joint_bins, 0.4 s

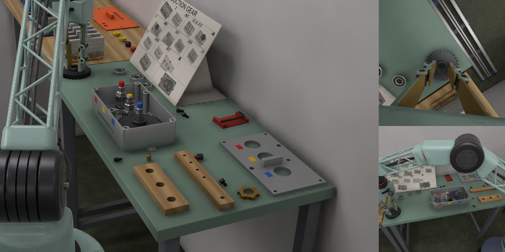R joints 20 57 54 0 69 24, 993 -350 42, 0 0 -100, 70 71 0, 38. Torso joints 26. Base. Camera -1006 161 869, 80 -39 -46, -41 -91 5

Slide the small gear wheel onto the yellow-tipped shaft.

128 127 127 128 130 128 1 128 128 128 128
